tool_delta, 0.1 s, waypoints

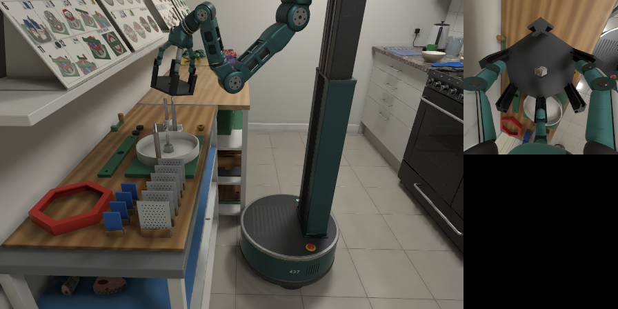R -220 260 1211, -28 96 8, 90 29 -33, 129, tips 0 -73 154, 63 36 155, -63 36 155. Base. Camera 527, 0 47 88, 100 0 0

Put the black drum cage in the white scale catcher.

R465508483500500499519t500478493i531517484m470518484
